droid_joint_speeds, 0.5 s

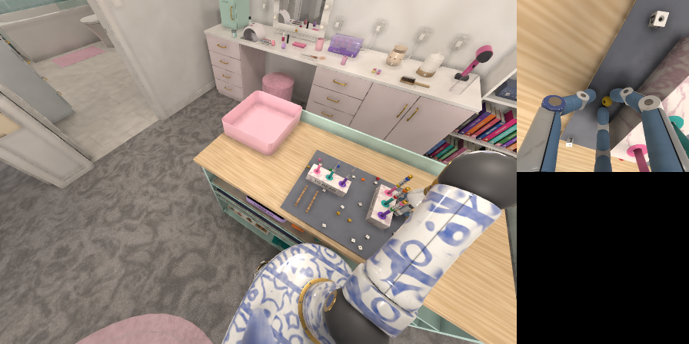R joints 5 47 -20 89 21 49 -123, 555 -163 27, 0 2 -100, 2 100 2, 25, tips 0 -20 147, 18 10 147, -17 10 147. Torso joints 503. Base. Camera 0 190 715, 47 31 -83, 55 -83 0

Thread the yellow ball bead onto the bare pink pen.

[-0.07, 0.01, -0.02, 0.02, -0.03, -0.04, 0.07, 0.83, 0.000, 0.000, 0.000, 0.000, 0.000, 0.000, 0.000, 0.000, 0.000, 0.000, 0.000, 0.000, 0.000]
